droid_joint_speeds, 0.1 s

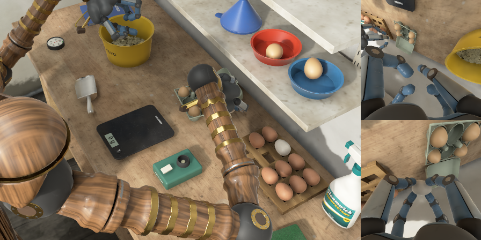R joints 33 63 -87 113 37 -80 46, 727 32 110, 54 24 -80, 69 42 59, 42, tips 0 -31 178, 31 0 177, 0 31 178, -30 0 177. L joints 90 38 -61 132 71 -96 -15, 577 394 226, 58 -41 -70, -58 40 -71, 15, tips 0 0 179, 35 0 132, 0 -34 132, -34 0 132. Torso joints 373. Camera 62 -762 1122, 36 58 -73, 86 -51 1

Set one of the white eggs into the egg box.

[-0.37, -0.17, 0.29, -0.29, 0.26, 0.16, 0.25, 0.86, 0.000, 0.000, 0.000, 0.000, 0.000, 0.000, 0.000, 0.000, 0.000, 0.000, 0.000, 0.000, 0.01, -0.01, -0.01, 0.00, -0.01, 0.00, -0.01, 0.93, 0.000, 0.000, 0.000, 0.000, 0.000, 0.000, 0.000, 0.000, 0.000, 0.000, 0.000, 0.000, 0.006]
